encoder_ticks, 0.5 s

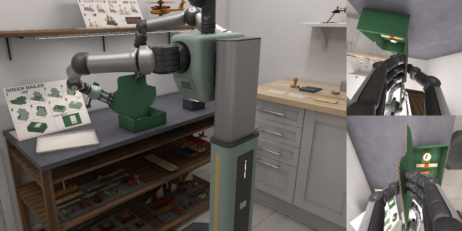R joints 120 5 -121 73 -68 27 -22, 654 -45 1080, 17 -1 -98, -98 0 -17, 0, tips 0 -10 145, 23 7 146, 0 7 147, -23 7 146. L joints 87 41 -105 63 -41 58 -44, 649 162 975, -5 -85 -53, 100 0 -9, 0, tips 0 11 145, 23 -4 147, 0 -4 147, -23 -6 145. Torso joints 749. Base. Camera -849 1020 1423, 71 -63 -31, -67 -74 -1
3413,2109,671,2877,1275,2354,1793,0,0,-10,145,23,7,146,0,7,147,-23,7,146,3040,2514,851,2768,1586,2705,1543,0,0,11,145,23,-4,147,0,-4,147,-23,-6,145,749,0,0,2048

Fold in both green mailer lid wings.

3442,2208,704,3217,1333,1979,2019,0,0,3,138,23,0,143,0,0,144,-23,-1,143,3039,2512,849,2764,1587,2707,1541,0,0,-1,139,23,3,143,0,4,143,-23,-2,144,749,0,0,2048
